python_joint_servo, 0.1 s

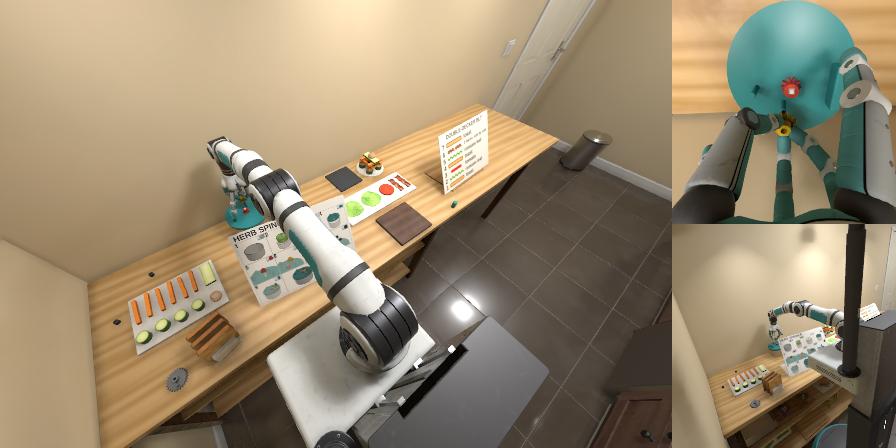R joints -4 71 36 -1 67 -29, 828 47 1005, 9 -1 -100, 83 55 7, 12, tips 0 -15 146, 93 -30 144, 8 12 145, -7 11 146, -96 -31 142. Torso joints 800. Base. Camera 5 143 1740, 50 -36 -79, -59 -81 0
arm.servo_j([-0.063, 1.246, 0.633, -0.012, 1.170, -0.511])
arm.gripper.move(0.012)
arm.move_thumb(0.000, -0.015, 0.146)
arm.move_index(0.093, -0.030, 0.144)
arm.move_middle(0.008, 0.012, 0.145)
arm.move_ring(-0.007, 0.011, 0.146)
arm.move_little(-0.096, -0.031, 0.142)
torso.move(0.800)
base.move(0.000, 0.000, 0.000)

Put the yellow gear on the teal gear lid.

arm.servo_j([-0.065, 1.249, 0.633, -0.013, 1.165, -0.509])
arm.gripper.move(0.000)
arm.move_thumb(0.000, -0.009, 0.142)
arm.move_index(0.091, -0.030, 0.145)
arm.move_middle(0.005, 0.007, 0.143)
arm.move_ring(-0.003, 0.004, 0.142)
